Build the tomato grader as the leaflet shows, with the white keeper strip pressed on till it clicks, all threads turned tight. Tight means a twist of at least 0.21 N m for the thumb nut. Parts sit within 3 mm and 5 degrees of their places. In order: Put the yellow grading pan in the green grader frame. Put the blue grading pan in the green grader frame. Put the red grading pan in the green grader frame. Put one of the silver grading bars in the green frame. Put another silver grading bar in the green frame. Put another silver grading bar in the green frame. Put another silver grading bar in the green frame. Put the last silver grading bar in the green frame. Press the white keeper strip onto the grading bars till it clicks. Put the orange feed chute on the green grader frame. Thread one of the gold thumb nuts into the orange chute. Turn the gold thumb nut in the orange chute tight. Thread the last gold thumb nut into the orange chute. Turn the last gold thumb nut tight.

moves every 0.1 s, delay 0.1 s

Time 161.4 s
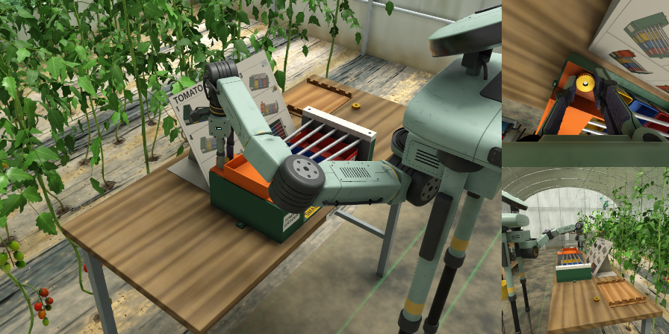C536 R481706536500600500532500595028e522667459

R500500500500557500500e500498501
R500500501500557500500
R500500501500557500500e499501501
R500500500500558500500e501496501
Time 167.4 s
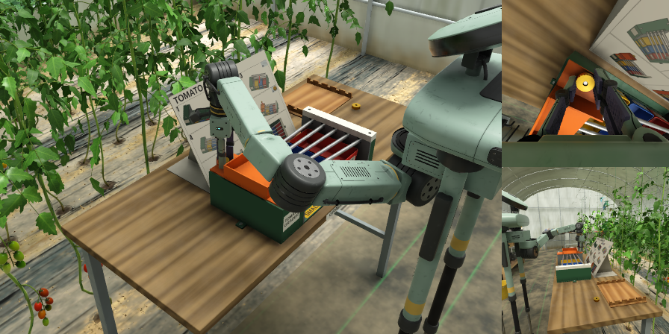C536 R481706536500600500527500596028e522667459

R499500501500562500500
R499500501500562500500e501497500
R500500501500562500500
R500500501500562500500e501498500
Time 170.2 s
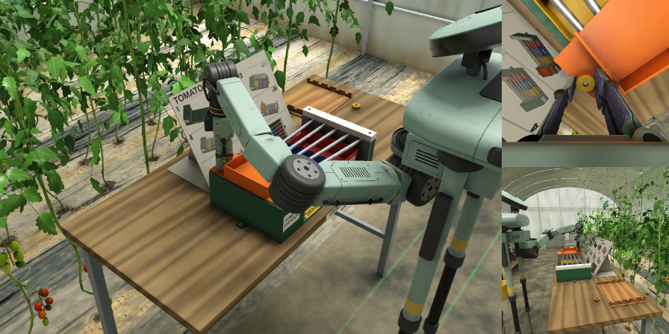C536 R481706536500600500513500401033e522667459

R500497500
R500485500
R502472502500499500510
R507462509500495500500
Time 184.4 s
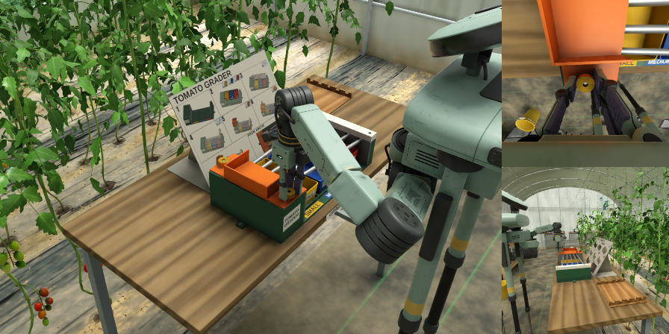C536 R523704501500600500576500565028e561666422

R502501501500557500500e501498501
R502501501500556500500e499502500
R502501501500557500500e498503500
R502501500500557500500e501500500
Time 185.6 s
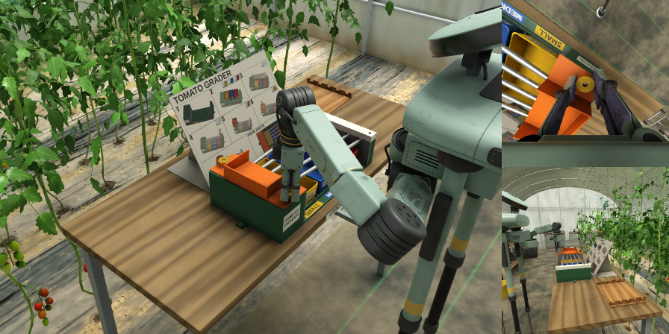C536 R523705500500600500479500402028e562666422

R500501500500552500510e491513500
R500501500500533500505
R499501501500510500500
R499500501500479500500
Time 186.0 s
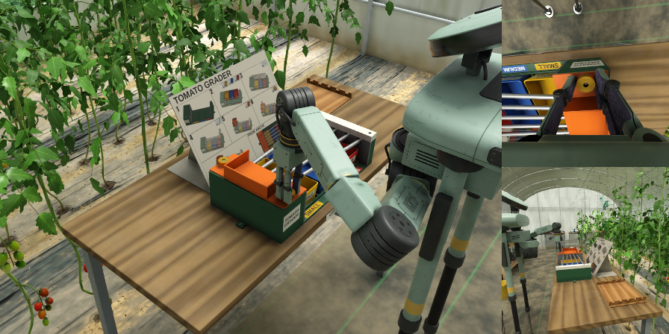C536 R523705500500600500428500431033e560670422

R500500500500456500500e518473502
R500500500500445500500
R500499500500444500500e513480503
R500499500500444500500e503495501
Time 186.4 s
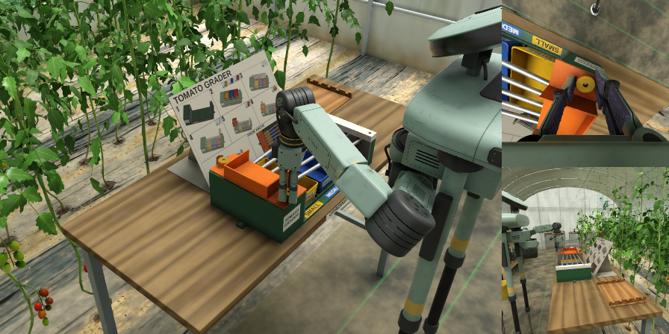C536 R523705501500600500481500402033e565661422

R500500500500443500500e499502499
R500500500500443500500e497505499
R500500500500443500500e499503499
R500500500500443500500e501500499
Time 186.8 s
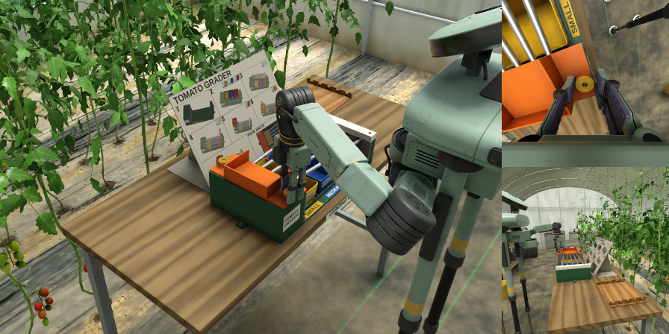C536 R523705501500600500559500419033e565661423

R500500500500443500500e500500500
R500500500500444500500e500501499
R500501500500444500500e502499499
R500500500500444500500e503497500
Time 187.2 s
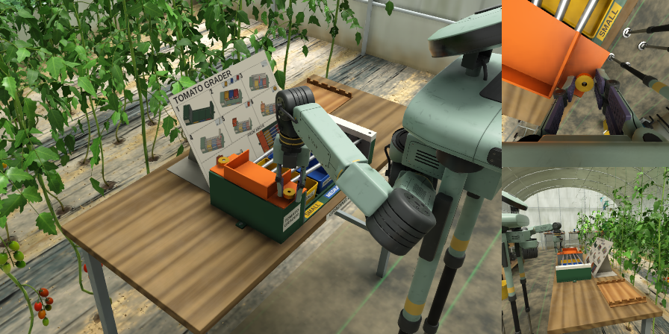C536 R523705501500600500599500489033e565661423

R500500500500443500500e500500500
R500500500500444500500e497505499
R500500500500444500500e497505499
R500500500500443500500e500500500
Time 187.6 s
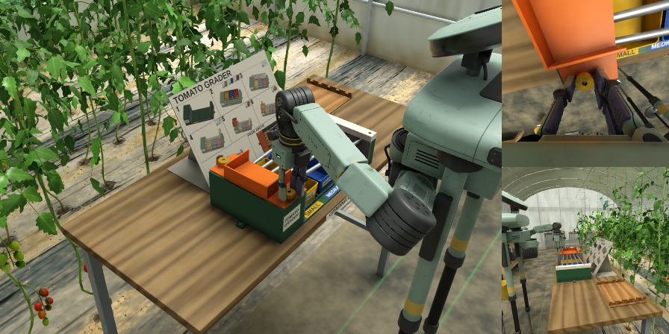C536 R523705501500600500576500565033e565661423

R500500500500443500500e502497501
R500500500500444500500e501499500
R500500500500443500500e499501500
R500500500500444500500e501498500
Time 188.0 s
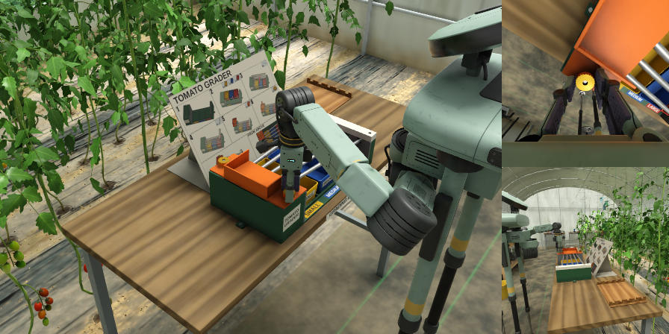C536 R523705501500600500503500600033e566661422

R500500500500443500500e502497501
R500500500499444500500e499499501
R500500500500444500500e496505500
R500500500500443500500e499501500
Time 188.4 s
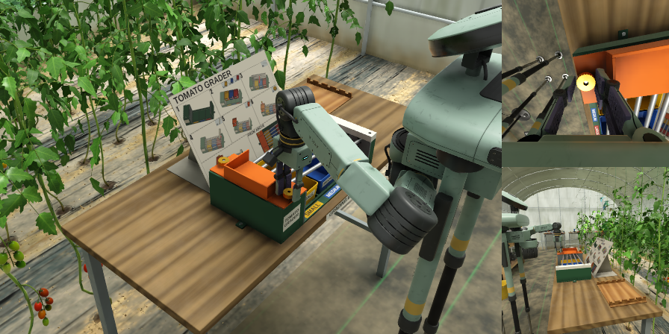C536 R523705501500600500429500571033e566660423

R500500500500446500491e502497501
R500500500500466500500
R499500500
R500500500
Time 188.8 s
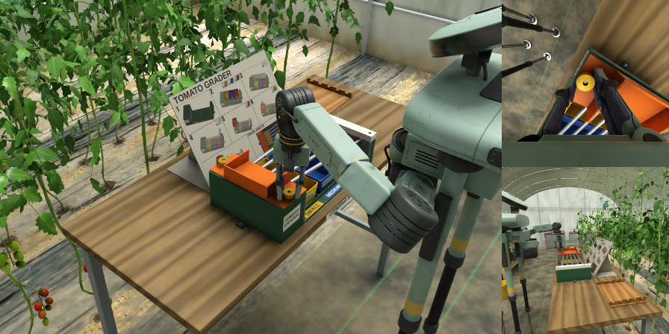C536 R523705501500600500401500517029e566660423

hold
R500500500500500500493
R500500500500500500504
hold
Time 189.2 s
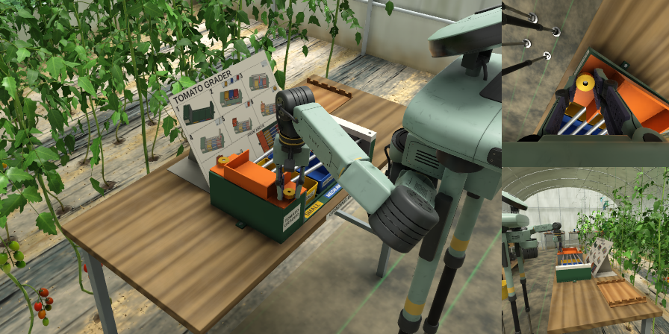C536 R523705501500600500401500516028e566659423

hold
R500500500500525500500
R500500500500550500500
R500500500500561500500e486520498
R500500500500560500500e496504500
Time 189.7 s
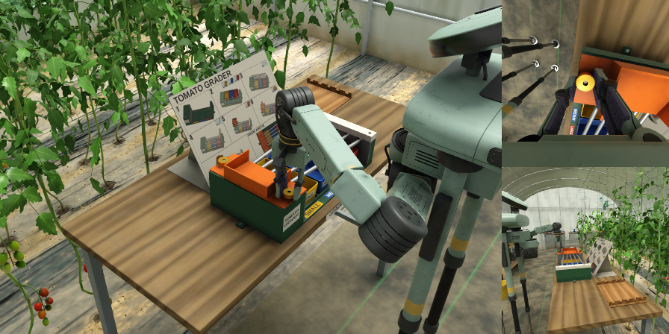C536 R523705501500600500419500559028e562665422

R500500500500561500500e501498500
R500500500500561500500e500499501
R500500500500561500500e499500501
R500500500500561500500e499500501
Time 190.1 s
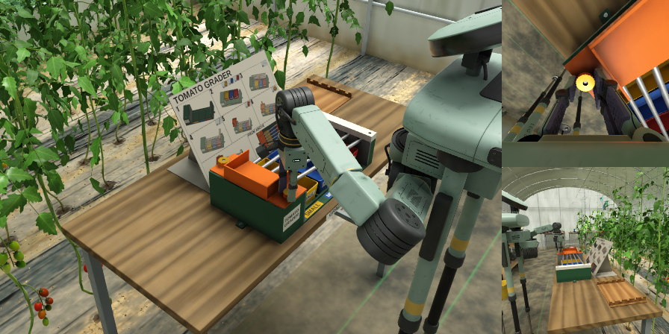C536 R523705501500600500494500600028e562666422

R500500501500561500500e500499500
R500500501500561500500e499499501
R500500501500563500500e499500500
R500500501500561500500e500500500
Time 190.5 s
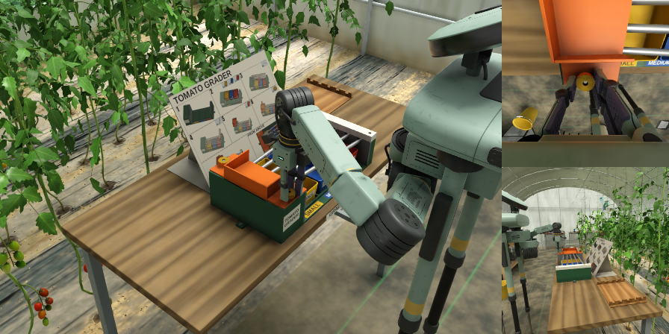C536 R523705500500600500575500567028e562666422

R500500501500560500500e501499500
R500500501500562500500e501498500
R500500501500562500500e498501500
R501500501500562500500e498502500
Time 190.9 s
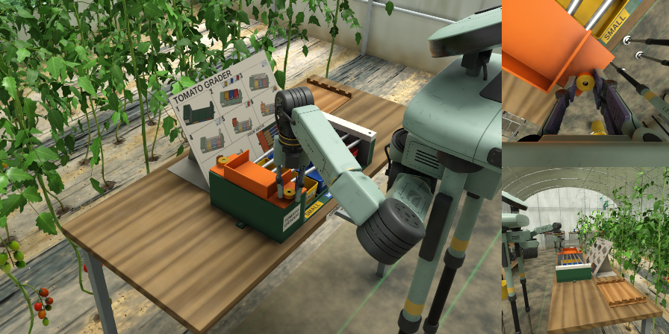C536 R523705500500600500599500484028e562666422

R501500501500561500500e500500500
R501500501500561500500e502498500
R501500501500560500500e502498500
R501500501500561499500e497503500
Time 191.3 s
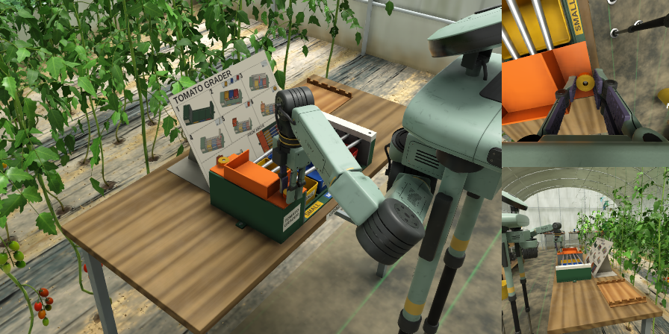C536 R523705501500600500550500413028e561666422

R501500501500562499500e497503500
R501500501500562499500e500499500
R501500500500562500500e495509499
R501500500500558500510e486521500
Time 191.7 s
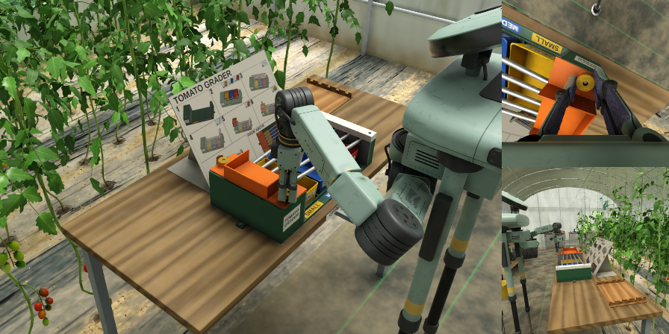C536 R523705501500600500464500407028e561667422

R501500500500537499505e490514500
R502500500500510499500e504494500
R501500499500479500500e520473500
R501500499500456500500
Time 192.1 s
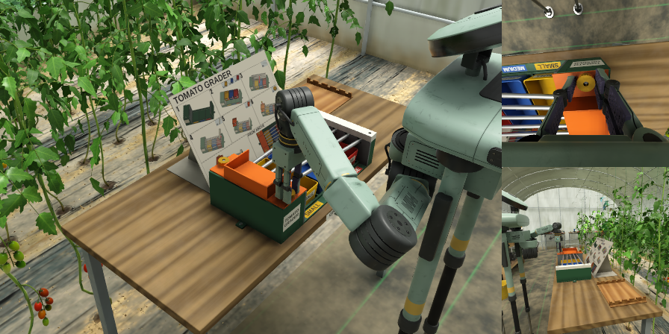C536 R523705501500600500431500427033e559670422

R500500499500446500500e517476502
R500500500500444500500e505492501
R499500500500443500500e502498500
R500500500500444500500e502499500
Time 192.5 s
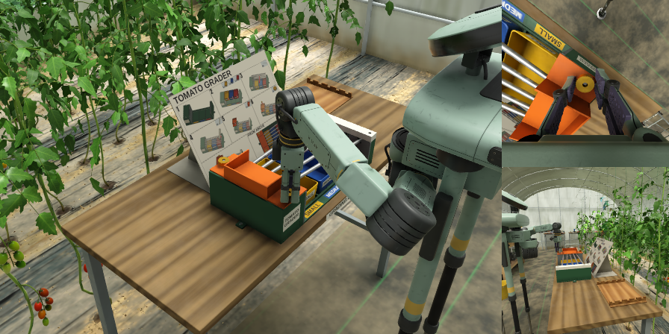C536 R523705500500600500502500400033e565661422

R500500500500443500500e500500500
R500500500500444500500e500501499
R500500500500444500500e501499500
R500500500500443500500e502498500
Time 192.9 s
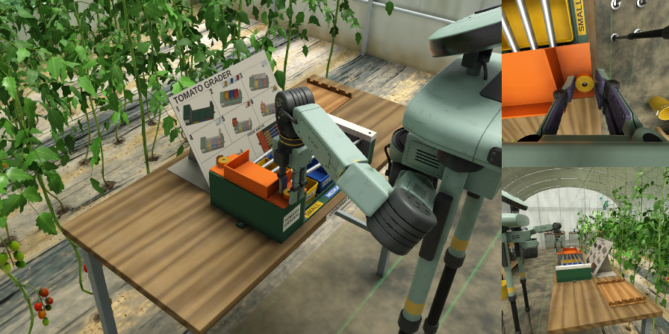C536 R523705500500600500575500434033e566660423

R500500500500444500500e500500500
R500500500500444500500e497505499
R500500500500443500500e497505499
R500500500500443500500e500500500
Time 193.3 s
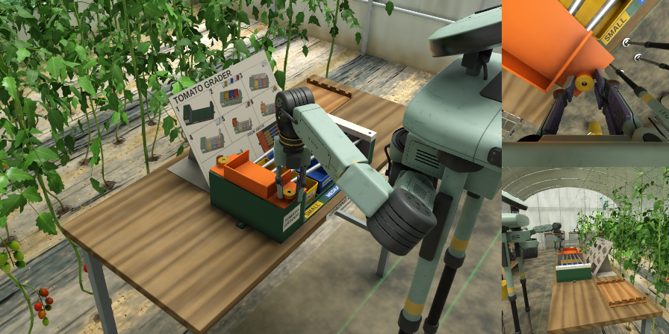C536 R523705501500600500600500509033e566661422

R500500500499442500500e502497500
R500500500499443500500e500499501
R500500500500444500500e500501500
R500500500500443500500e501499500
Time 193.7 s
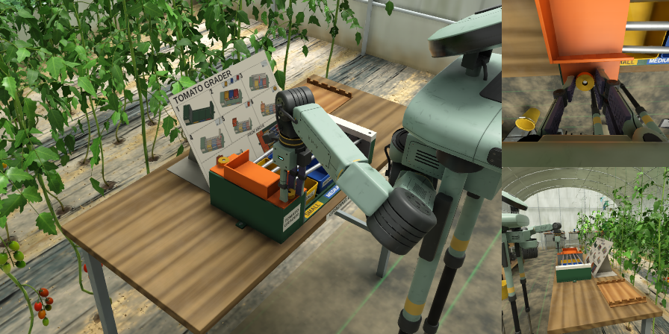C536 R523705501500600500560500580033e566660423

R500500500500444500500e502497500
R500500500500444500500e500500500
R500500500500444500500e497505499
R500500500500443500500e497505499
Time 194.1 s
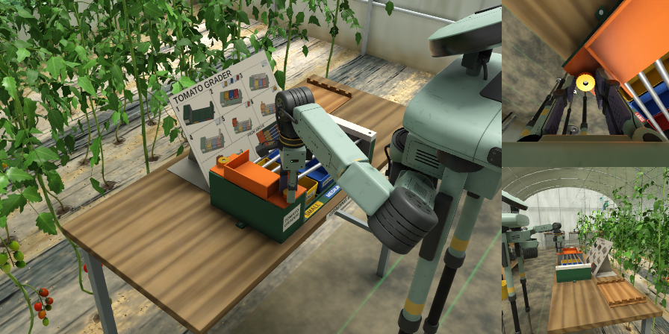C536 R523705500500600500482500598033e566660423

R500500500500444500500e500499501
R500500500499443500500e501496501
R500500500500443500500e500499501
R500500500500447500491e500500500
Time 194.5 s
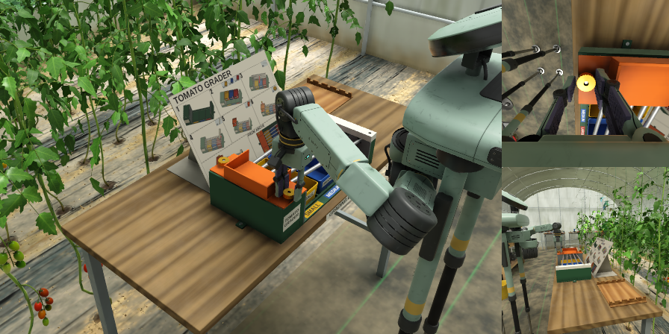C536 R523705500500600500416500554033e566660423

R500500500500466500500
R499500501500486500500e499499501
hold
hold
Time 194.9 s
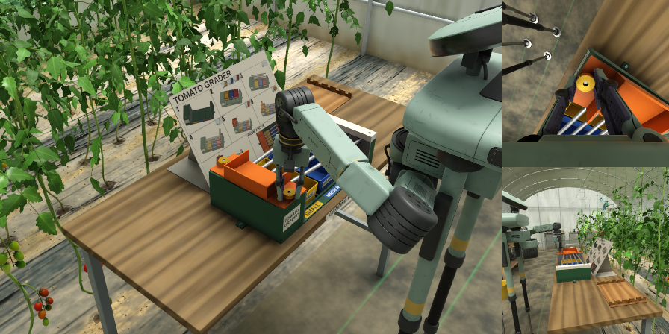C536 R523705501500600500401500516028e566660423

hold
R500500500500501500494
hold
hold
R500500501500523500500
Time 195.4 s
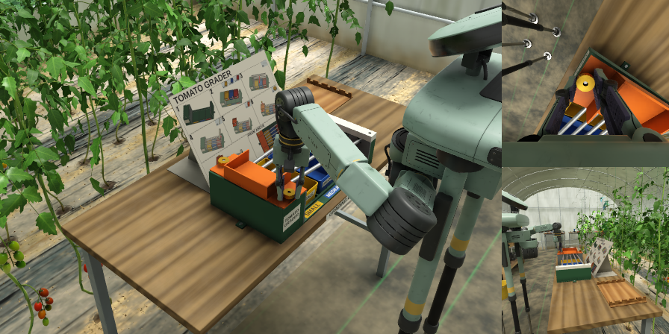C536 R523705501500600500401500516028e566660423

R500500501500546500500
R500500501500555500500e490514499
R500500501500557500500e499501500
R500500501500557500500e503496500
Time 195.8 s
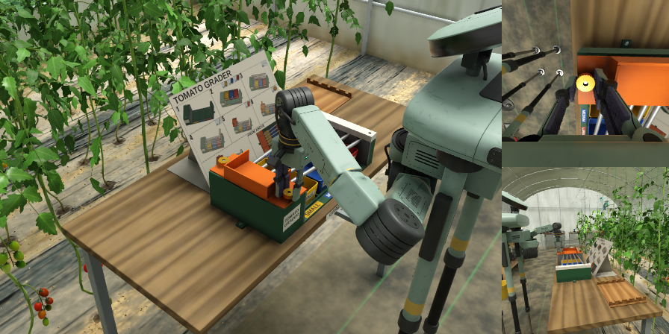C536 R523705501500600500429500570028e561666422

R500500501500558500500e502498499
R500500501500557500500e499501500
R500500501500556500500e498503500
R500500501500556500500e500500500
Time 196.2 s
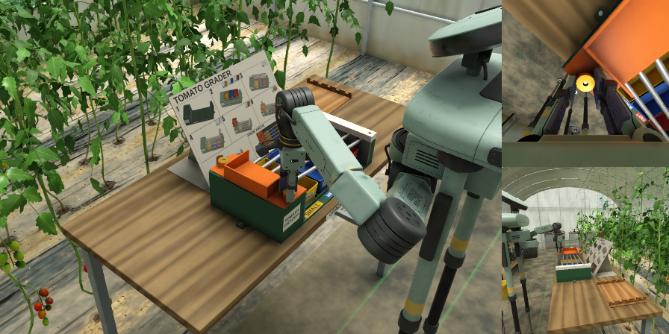C536 R523705500500600500504500600028e562666422

R500500501500557499500e501498499
R500500501500556500500e499501500
R501500501500557500500e498503500
R501500501500557500500e500500500
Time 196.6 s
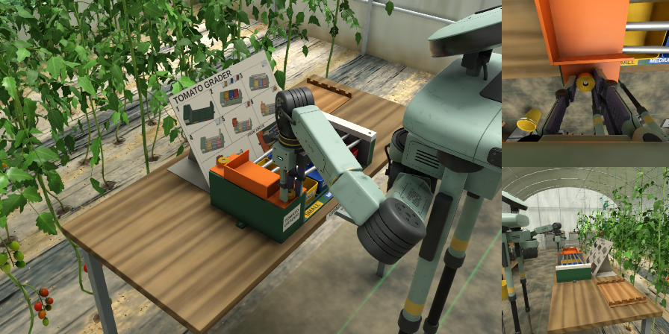C536 R523705501500600500576500565028e562666422

R501500501500557500500e501498500
R501500501500557500500e499501500
R501500501500557500500e498502500
R501500501500558500500e500500500
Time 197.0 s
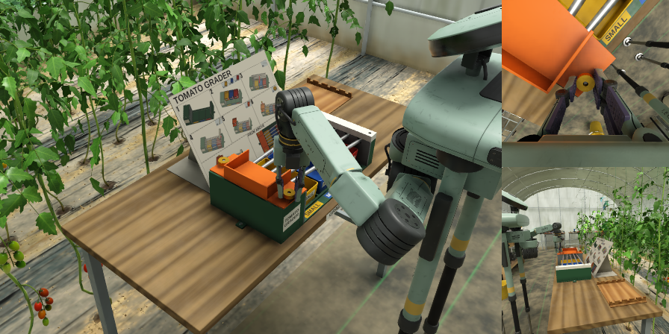C536 R523705501500600500599500488028e562666422

R501500501500557500500e501498500
R501500500500558500500e500501500
R501500500500557500500e499502500
R501500500500558500500e500500501
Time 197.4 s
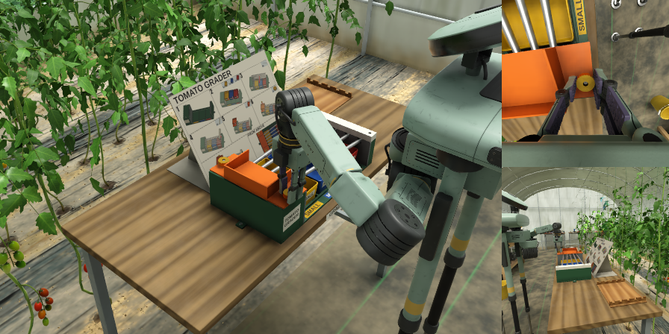C536 R523705501500600500558500418028e562666422

R501500500500557500500e501498501
R501500500500557500500e500500500
R501500500500557500500e498502500
R500500500500556500500e497504500
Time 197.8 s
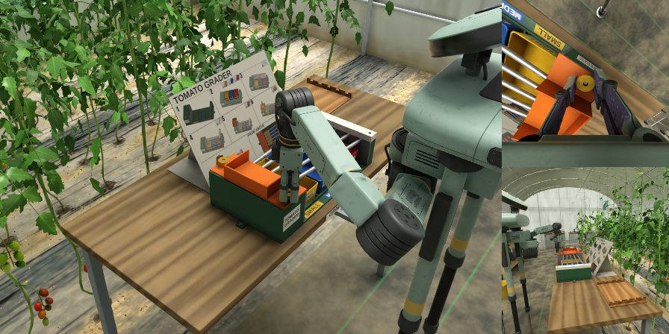C536 R523705501500600500480500402028e561667422

R500500500500554500510e495507500
R501500500500535500505
R501501499500509500500
R501501500500479500500e510487500
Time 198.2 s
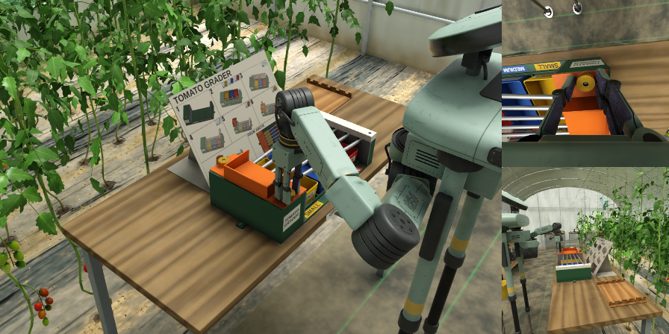C536 R523705501500600500427500432034e560669422

R500500500500456500500
R500499500500446500500e516475503
R500500500500444500500e509486502
R500500500500443500500e504494501
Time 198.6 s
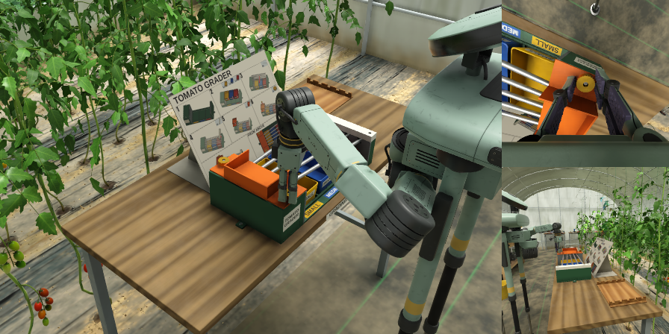C536 R523705501500600500481500402033e565662422

R500500500500444500500e501500500
R500500500500443500500e500502499
R500500500500444500500e501499500
R500500500500444500500e499501499
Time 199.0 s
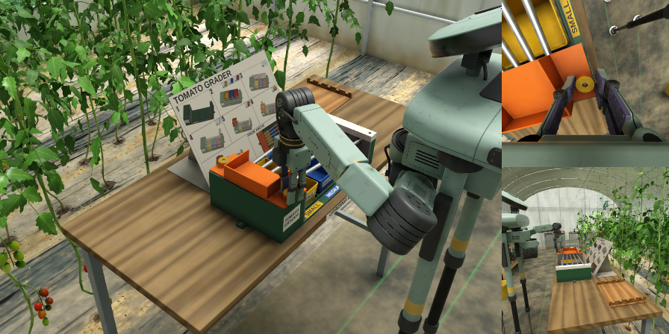C536 R523706501500600500559500419033e566660423

R500500499500444500500e499503499
R500500500500444500500e498504499
R500500500500443500500e499502500
R500500500500442500500e501498500
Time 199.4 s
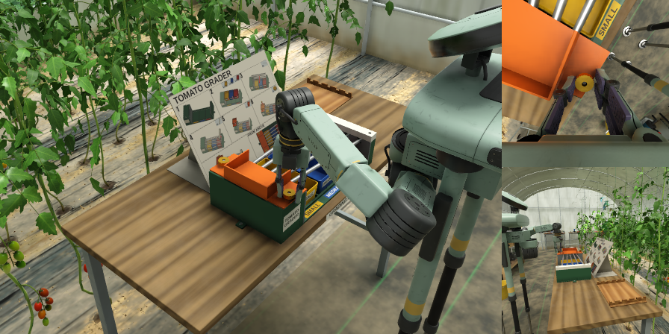C536 R523705501500600500599500488033e565661422

R500500500500443500500e502497500
R500500500500444500500e500500500
R500500500500443500500e499502500
R500500500500444500500e501499500
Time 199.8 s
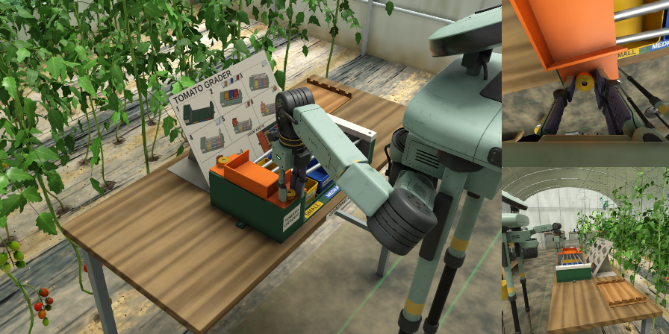C536 R523706501500600500576500565033e566660422

R500500500500443500500e502497501
R500500500500443500500e500500500
R500500500500443500500e497505499
R500500500500443500500e497504500
